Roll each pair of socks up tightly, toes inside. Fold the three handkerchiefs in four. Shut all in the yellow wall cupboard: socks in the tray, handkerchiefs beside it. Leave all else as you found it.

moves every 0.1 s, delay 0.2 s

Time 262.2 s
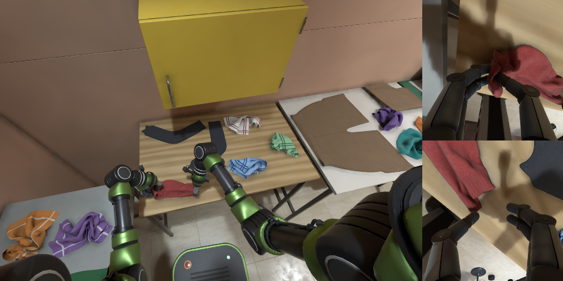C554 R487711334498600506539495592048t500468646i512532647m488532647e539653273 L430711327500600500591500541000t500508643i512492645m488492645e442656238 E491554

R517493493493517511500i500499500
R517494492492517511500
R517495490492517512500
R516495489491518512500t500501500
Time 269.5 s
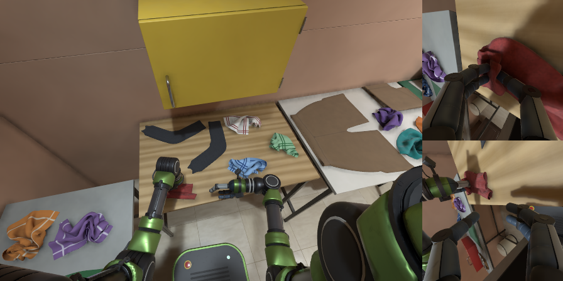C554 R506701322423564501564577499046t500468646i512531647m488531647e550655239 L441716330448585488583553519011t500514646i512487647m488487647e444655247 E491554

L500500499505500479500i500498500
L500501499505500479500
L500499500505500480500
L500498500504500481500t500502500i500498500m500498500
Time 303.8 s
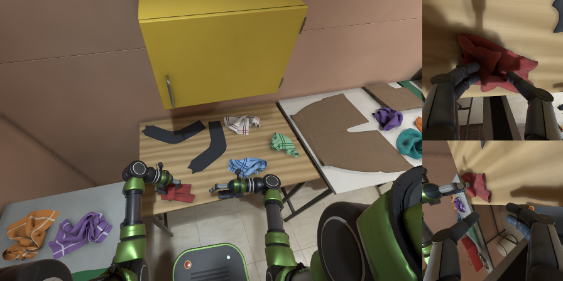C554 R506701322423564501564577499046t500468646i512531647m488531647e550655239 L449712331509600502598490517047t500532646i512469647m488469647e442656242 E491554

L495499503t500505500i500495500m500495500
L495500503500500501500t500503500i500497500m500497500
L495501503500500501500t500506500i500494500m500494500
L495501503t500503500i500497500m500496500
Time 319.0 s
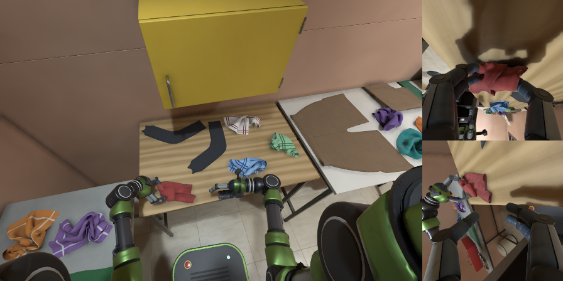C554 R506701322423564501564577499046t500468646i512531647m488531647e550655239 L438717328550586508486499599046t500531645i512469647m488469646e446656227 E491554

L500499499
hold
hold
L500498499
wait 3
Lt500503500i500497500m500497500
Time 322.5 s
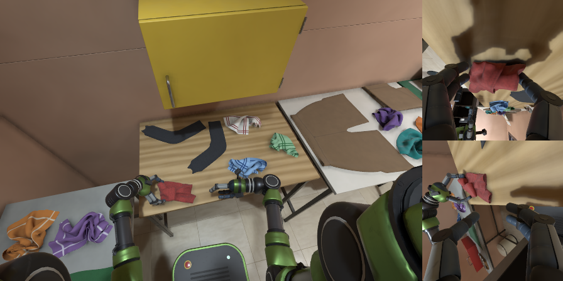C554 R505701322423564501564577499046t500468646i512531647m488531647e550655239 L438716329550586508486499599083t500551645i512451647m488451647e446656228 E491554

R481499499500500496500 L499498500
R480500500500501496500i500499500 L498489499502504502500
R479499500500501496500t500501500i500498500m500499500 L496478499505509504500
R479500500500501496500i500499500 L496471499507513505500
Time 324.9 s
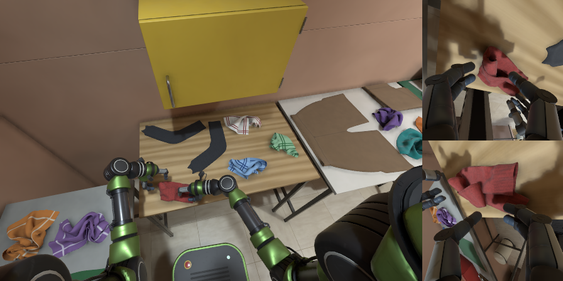C554 R469709320441581503581559496037t500472646i512526647m488526647e557656244 L437702335515599503586486549054t500535645i512463646m488464646e440656243 E491554

R499514499 L501502501501519506500t500501500i500501500m500500501
R501510499 L501501501501518506500i500500501m500500501
L501501500501516505500t500501500
R501501499 L501501500501511503500i500501500
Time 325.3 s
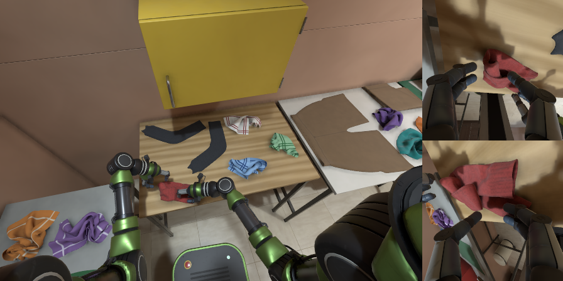C554 R468714320441581503581559496037t500472646i512526647m488526647e556656245 L437703336508600501596492528054t500535645i512465646m488464647e440655247 E491554

hold
L500500500500502501500
L500499499
hold
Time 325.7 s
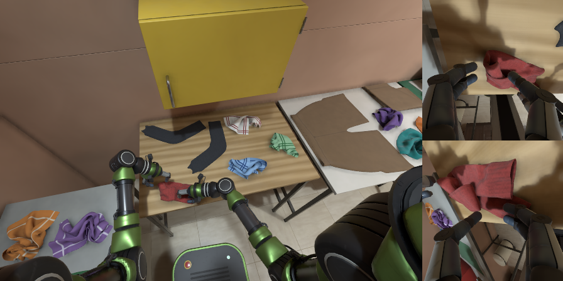C554 R468715320441581503581559496037t500472646i512526647m488526647e556656246 L437703336505600501599495516054t500536645i512465647m488465647e439655249 E491554

hold
R500500499 L500503500496500499500
R500501499 L500508501492500498500
L499511503488500498500t500496500i500503500m500503500
R500501500 L499513503487500498500t500498500i500502500m500502500
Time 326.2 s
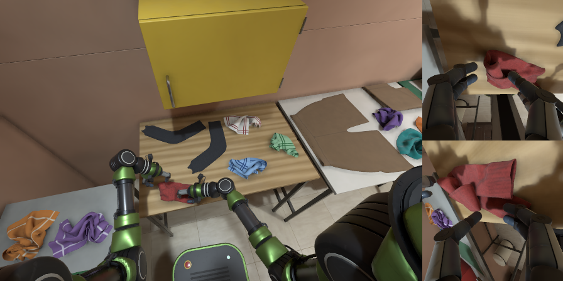C554 R468715320441581503581559496037t500472646i512526647m488526647e556656246 L437703336505600500599495516053t500536645i512466647m488465647e439655250 E491554

R500501500 L499512503487500498500t500497500i500503500m500503500
L500513502487500498500t500498500i500503500m500503500
L500512502487500497500t500497499m500503499
L499513502487500497500t500498500
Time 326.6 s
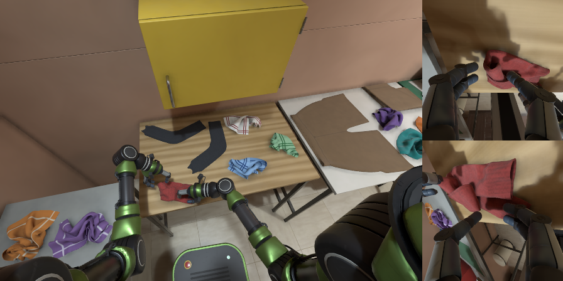C554 R468715320441581503581559496037t500472646i512526647m488526647e556656246 L436708337507599486598495517049t500534645i512467647m488467647e437653258 E491554

L499512502489500497500m500501500
L499512501492499496500
L499512500494498495500
Rm500501500 L499511500495498495500t500497500i500504500m500503500
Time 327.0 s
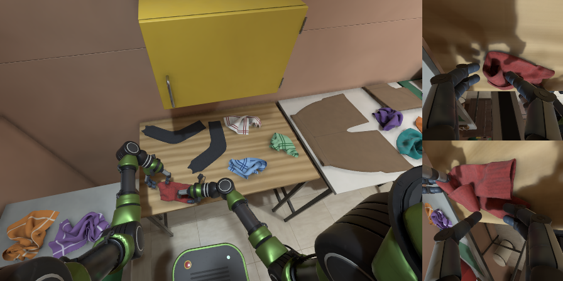C554 R468715320441581503581559496037t500472646i512526647m488526647e556656246 L436712337511595472598494518044t500531645i512470647m488470646e435650267 E491554

Ri500501500 L499508500497499496500i500503500
L499504500499499497500i500503500m500503500
L499501499500499497500t500498500
Lt500495499i500504499m500504499
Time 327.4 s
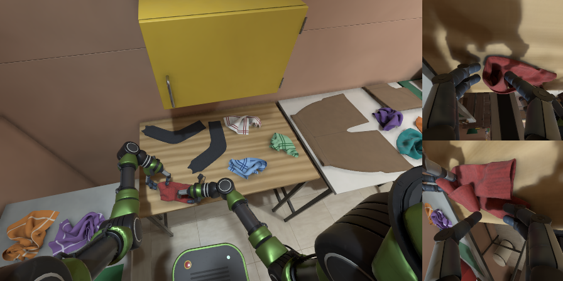C554 R468715320441581503581559496037t500472646i512526647m488526647e556656246 L436716337516593466598490520040t500529645i512472647m488472647e433648271 E491554

L500500498500499498500t500496500i500505500m500505500
L500499499501499498500t500496500i500505500m500505500
L500499499501499497500t500497500i500504500m500504500
Rm500502500 L499499499501499497500t500496500i500505500m500505500
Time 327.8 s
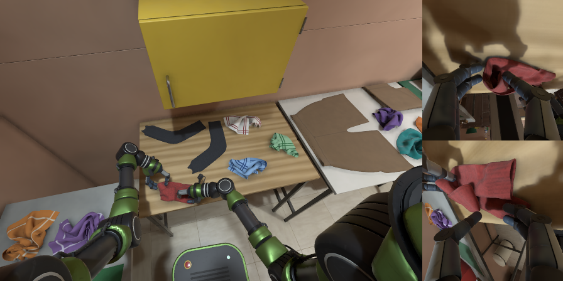C554 R468715320441581503581559496037t500472646i512526647m488526646e556656246 L436716337519592466597488521033t500525645i512475646m488475646e432648272 E491554

L499500499500499497500t500496500i500505500m500505500
Ri500502500 L499500499500499498500t500496500i500505500m500505500
L499499499500499498500t500496500i500504500m500504500
L500499499501499498500t500501500i500501500m500501500
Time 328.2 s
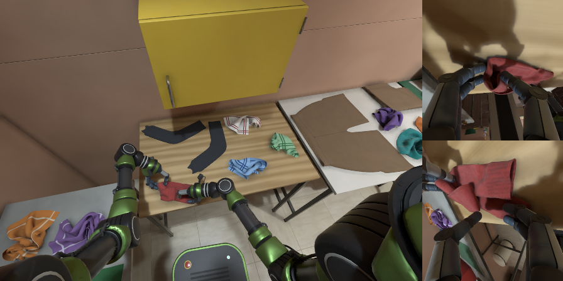C554 R468715320441581503581559496037t500472646i512526647m488526646e556656246 L435716337523592467596484522023t500521645i512481646m488481647e431648272 E491554

Rm500501501 Lt500497499i500503499m500503499
Lt500494498i500505498m500505498
Lt500493498i500506498m500506498
Li500504499m500504499
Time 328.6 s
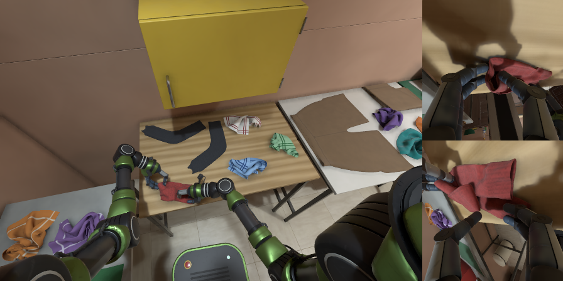C554 R468715320441581503581559496037t500472646i512526646m488526646e556656246 L435716337525591467596482523018t500519645i512484646m488484646e431648271 E491554

hold
Lt500498500i500502500m500502500
Lt500498500
Ri500501501 Lt500498500m500502500
Rm500502500 Lt500498500i500502500m500502500
hold
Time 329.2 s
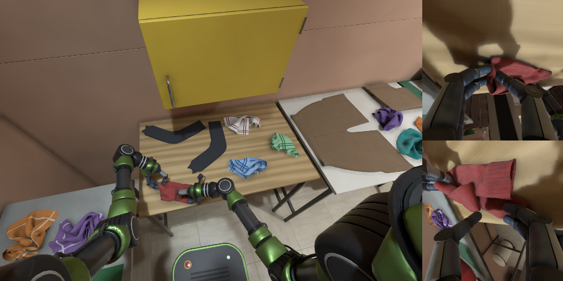C554 R468715320441581503581559496037t500472646i512526646m488526647e556656246 L435716337525591468596482523003t500511643i512491645m488490645e431648271 E491554

Lt500498500i500502500m500502500
Li500502500m500502500
Lt500498500
Lt500497499i500502499m500503499
Li500502499
Li500503499
Lm500503499
L501499498
L501499496
L502499494
Ri500502500 L502499494
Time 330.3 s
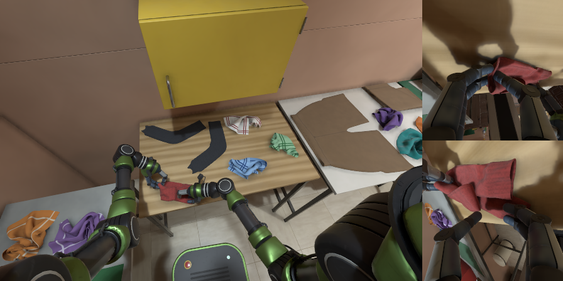C554 R468715320441581503581559496037t500472646i512526647m488526647e556656246 L435716337525591468596482523000t500509643i512493645m488492645e431648271 E491554

L502499494
L502499494
L502499494
L502499494
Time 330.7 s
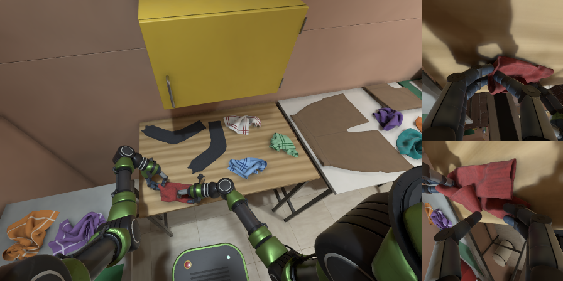C554 R468715320441581503581559496037t500472646i512526647m488526647e556656246 L436716335525591468596482523000t500509643i512493645m488492645e432649270 E491554

L502500494
L502500493
L502499494
L502499494
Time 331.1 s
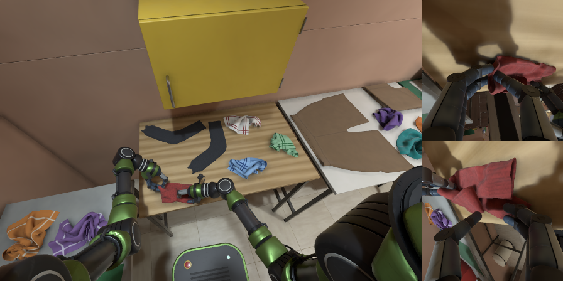C554 R468715320441581503581559496037t500472646i512526647m488526647e556656246 L436716334525591468596482523000t500509643i512493645m488492645e432650268 E491554

L502499494
L502499493
L502499493
L502499494
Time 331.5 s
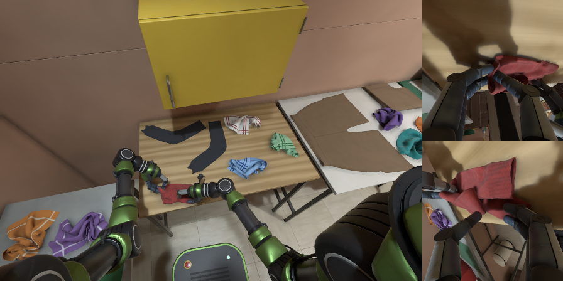C554 R468715320441581503581559496037t500472646i512526647m488526647e556656246 L437716332525591468596482523000t500509643i512493645m488492645e433651266 E491554

hold
Ri500501500m500501501 L501499497
hold
hold
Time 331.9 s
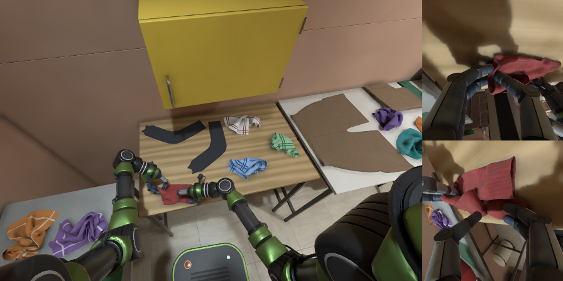C554 R468715320441581503581559496037t500472646i512526647m488526647e556656246 L437716330525591468596482523000t500509643i512493645m488492645e433651264 E491554

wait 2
R501500500
R503500501m500502500
R506500502
R507500503
R508501503
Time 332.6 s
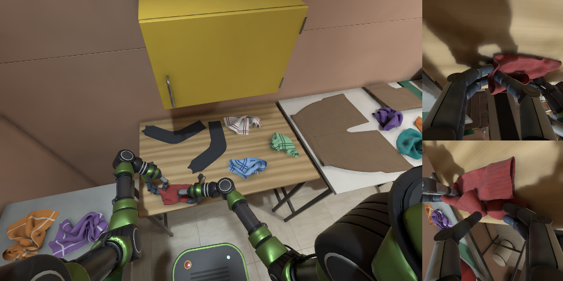C554 R468715320441581503581559496037t500472646i512526646m488526647e556656246 L437716330525591468596482523000t500509643i512493645m488492645e433651264 E491554

R508501503i500502501
R508500503
R508500503
R508501503m500503500
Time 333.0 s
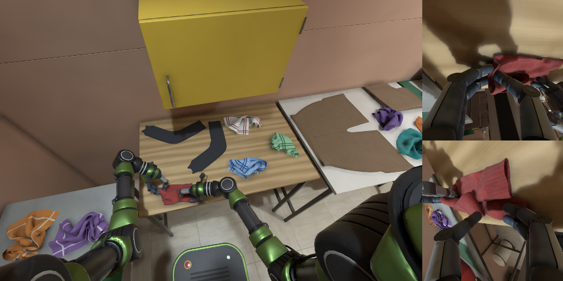C554 R470715321441581503581559496037t500472646i512526646m488526647e555656246 L437716330525591468596482523000t500509643i512493645m488492645e433651264 E491554

R508501503
R508501504
R507501503
R507501504m500503501
